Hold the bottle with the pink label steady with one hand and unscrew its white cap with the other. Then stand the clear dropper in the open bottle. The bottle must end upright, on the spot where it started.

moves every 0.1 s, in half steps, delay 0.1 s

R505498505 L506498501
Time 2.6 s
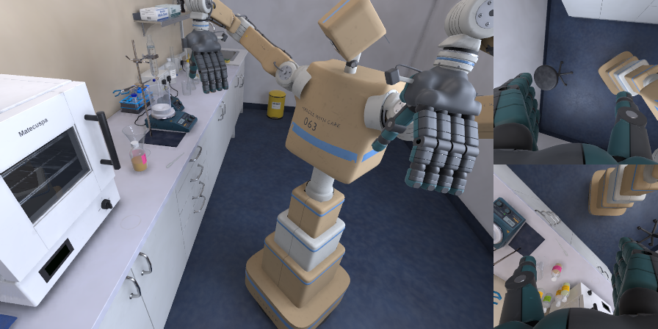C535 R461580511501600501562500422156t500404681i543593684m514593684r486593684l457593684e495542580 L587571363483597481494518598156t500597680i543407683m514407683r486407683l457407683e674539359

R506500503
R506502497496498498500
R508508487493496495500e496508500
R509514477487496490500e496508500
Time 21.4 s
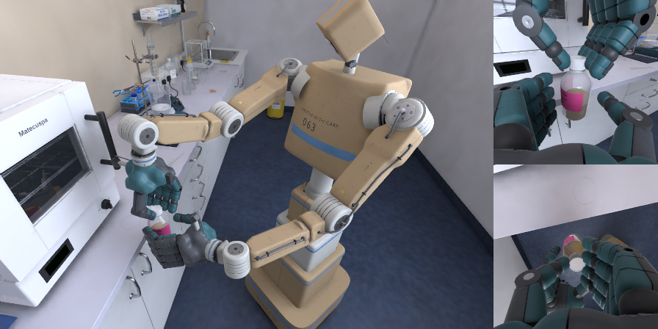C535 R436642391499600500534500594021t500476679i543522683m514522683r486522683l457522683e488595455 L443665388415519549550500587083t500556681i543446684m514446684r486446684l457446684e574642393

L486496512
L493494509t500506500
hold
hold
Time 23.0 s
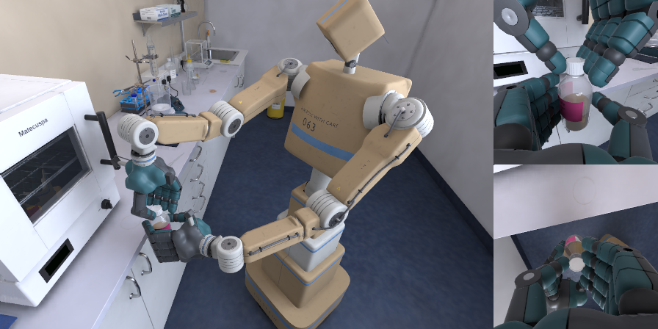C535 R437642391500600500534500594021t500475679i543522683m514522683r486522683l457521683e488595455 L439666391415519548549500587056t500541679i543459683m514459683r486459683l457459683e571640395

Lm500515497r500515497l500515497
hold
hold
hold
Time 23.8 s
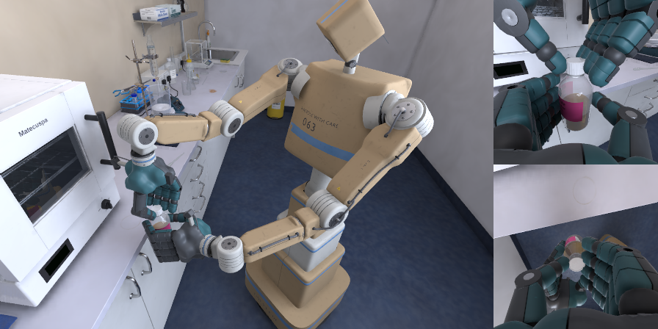C535 R437642391500600500533500594021t500475679i543521683m514522683r486521683l457521683e488594455 L439666391414519548549500587055t500542679i543460683m514460683r486460683l457460683e571640395

R507496505498480500500
R507496505500470500500
R507496505500456502500
R508496503498428502500
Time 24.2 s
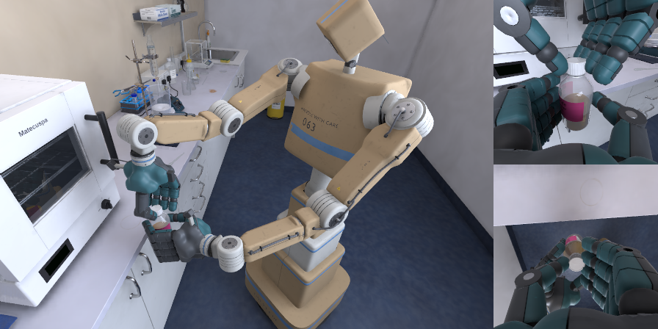C535 R437642391500600500516500599021t500475679i543522683m514522683r486522683l457521683e488594455 L439666391414519547548500588055t500542680i543461683m514461683r486461683l457461683e571641395

R507496505498402500500
R507494505500390500500
R507496505500388500500
R509496505500388500500
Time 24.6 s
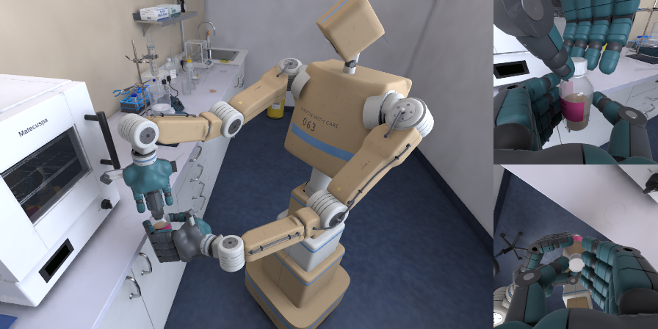C535 R437642391500600500449500586021t500475679i543521683m514521683r486521683l457521683e488596455 L439666391414519547548500588055t500543680i543461683m514461683r486461683l457461683e572641396

R507496505500390500500
R507496505500392498500
R507496507500392498500
R505496507500392498500
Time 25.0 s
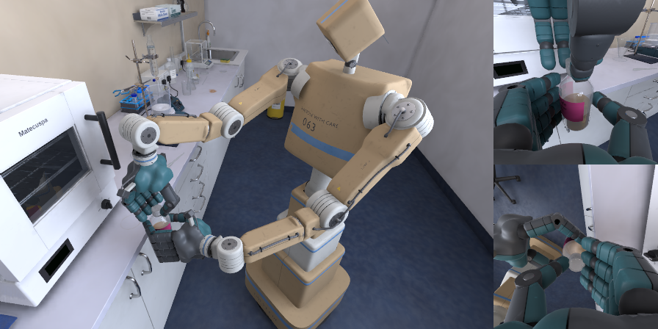C535 R437642392500600500402500520021t500475679i543521683m514521683r486521683l457521683e488596456 L440666391415519548549500587055t500543680i543461683m514461683r486461683l457461683e571640395

R505496507500392498500
R505496507500392498500
R505496507500394498500
R505496507502394500500
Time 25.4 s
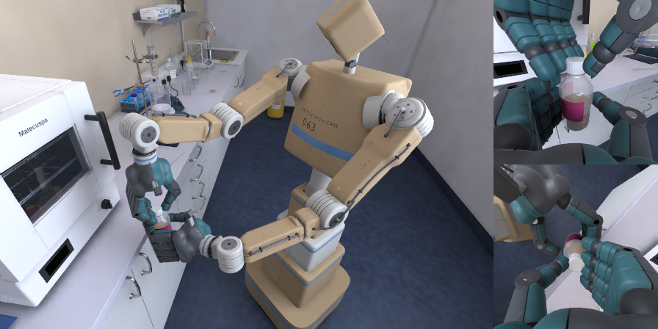C535 R437642392500600499418499443021t500475679i543521683m514521683r486521683l457521683e488597456 L439666391415519548549499587055t500543680i543461683m514461683r486461683l457461683e571640395

R505496507502392500500
R505496507502392498500
R503496506502392498500
R503496504502392498500
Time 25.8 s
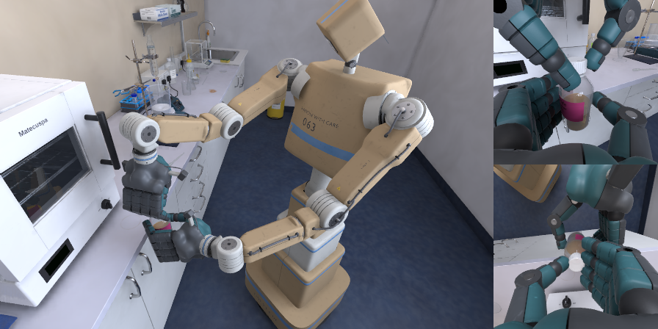C535 R437642392500600499485499401021t500474680i543521683m514521683r486521683l457521683e488598457 L439666391415519549549499587055t500543680i543461683m514461683r486461683l457461683e571640395

R503496504502394500500
R503496504502394500500
R503496504504394500500
R503496504502392502500
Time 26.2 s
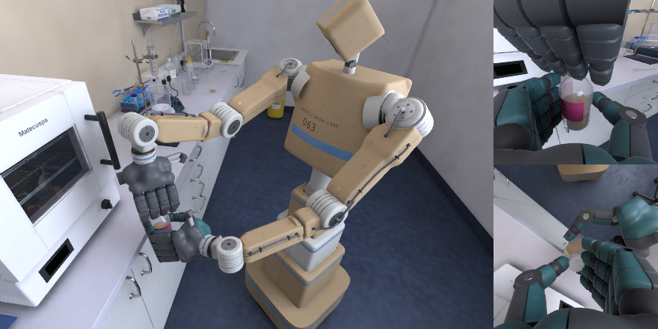C535 R437642392501600499562499421021t500474680i543521683m514521683r486521683l457521683e487597457 L439666391415519549549499587055t500543680i543461683m514461683r486461683l457461683e571640395

R504496502502392502500
R504496502502392502500
R506496503502394502500
R506496503500394502500
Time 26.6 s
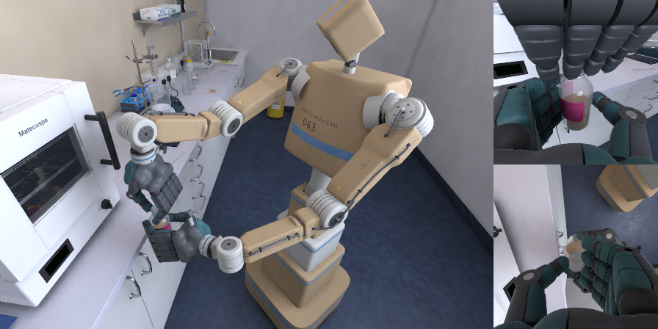C535 R436642392501600499600499491021t500474680i543521683m514521683r486521683l457521683e487595456 L439666391415519548549500587055t500542680i543461683m514461683r486461683l457461683e571640395

R506496501500396502500
R506496503500414502500
R506496503500436502500
R506496503500464502500
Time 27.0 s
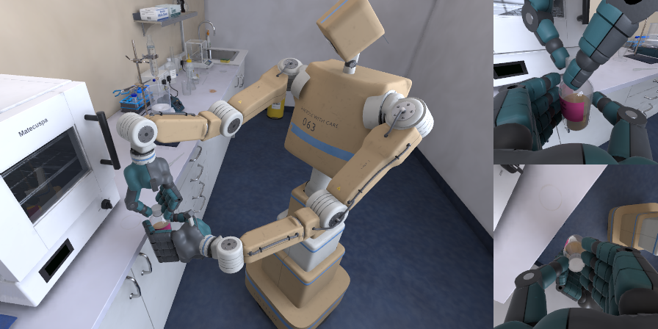C535 R436642392501600500582500557021t500474680i543521683m514521683r486521683l457521683e487595456 L439666391415519548549500587055t500542680i543461683m514461683r486461683l457461683e571640395

hold
hold
R506496503500500502500t500519493i500492498m500491497r500491497l500492498
Rt500507498i500497499m500497499r500497499l500497499
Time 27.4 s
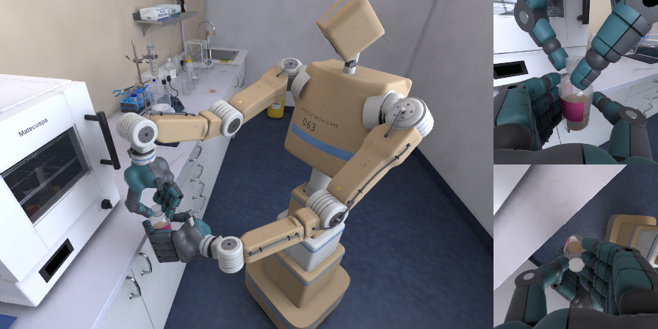C535 R436641392500600500576500566021t500474680i543521683m514521683r486521683l457521683e487595456 L439666391415519548549500587055t500542680i543461683m514461683r486461683l457461683e571640395

Rt500499500i500501500m500501500r500501500l500501500
Rt500499500i500501500m500501500r500501500l500501500
Rt500498500i500502500m500502500r500502500l500502500
Rt500498500i500502500m500502500r500502500l500502500
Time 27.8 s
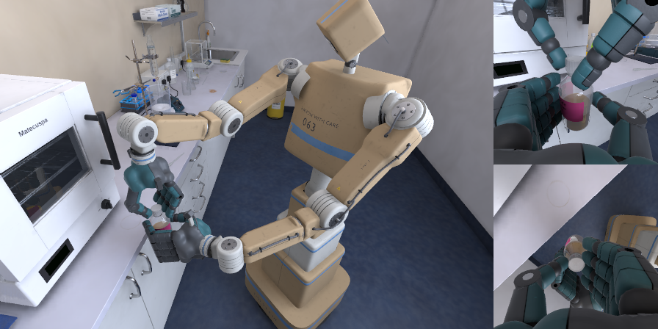C535 R436641391500600500575500566025t500472680i543523683m514523683r486523683l457523683e488595455 L439666391415519548549500587055t500542680i543461683m514461683r486461683l457461683e571640395

Rt500495500i500506500m500506500r500506500l500506500
Rt500494500i500506500m500507500r500507500l500506500
Rt500496500m500506500r500506500
Rm500503500r500503500
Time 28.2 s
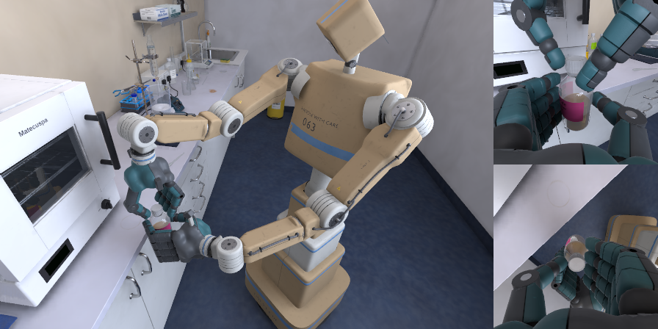C535 R436641391500600500575500566035t500468680i543529683m514529683r486529683l457529683e488595455 L439666391415519549549500587055t500542680i543461683m514461683r486461683l457461683e571640395

R505498505500504500500i500501500l500501500
R505498505500526500500
R505496507500552500500
R505494507500578500500
